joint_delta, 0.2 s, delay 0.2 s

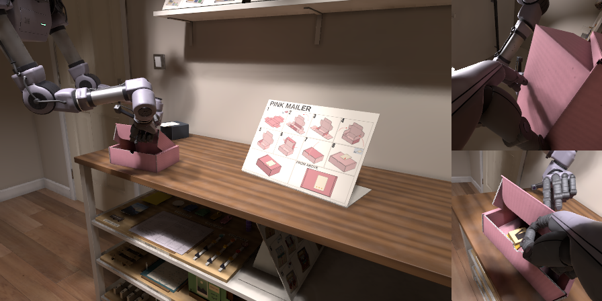R joints 13 -7 87 35 -107 -65, 405 -105 894, -31 6 -95, 14 99 1, 0, tips 33 78 95, 26 109 121, 5 40 64, -11 38 59, -27 36 55. L joints 16 3 62 94 -92 -130, 452 31 906, 29 -81 -52, 38 59 -71, 96, tips 16 8 124, 26 -107 124, 5 -106 125, -11 -40 66, -27 -37 60. Torso joints 673. Base. Camera 591 -1226 1217, 13 95 -29, 99 -13 2

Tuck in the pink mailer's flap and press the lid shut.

R501497504498496496500t501501500i500503499m500500500r500500500l500500500 L498498502494501498500t498501500i500502501m500500500r500500500l500500500 B500500500
